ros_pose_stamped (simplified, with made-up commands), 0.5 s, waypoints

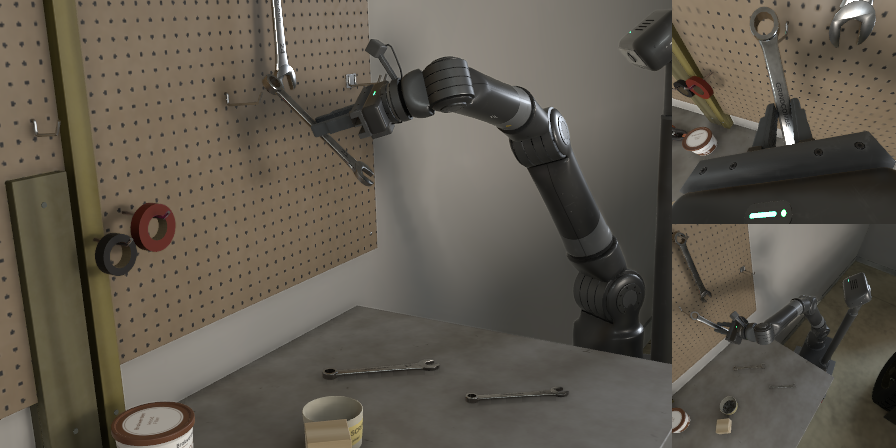R 447 571 457, 96 10 -28, 18 -94 29, 21. Camera -158 1784 619, 42 -87 -24, -90 -43 -5
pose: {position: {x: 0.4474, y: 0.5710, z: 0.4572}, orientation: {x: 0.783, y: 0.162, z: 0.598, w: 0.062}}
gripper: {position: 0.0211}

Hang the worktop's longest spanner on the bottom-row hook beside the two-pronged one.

pose: {position: {x: 0.5296, y: 0.5776, z: 0.4006}, orientation: {x: 0.658, y: 0.071, z: 0.745, w: 0.090}}
gripper: {position: 0.0000}
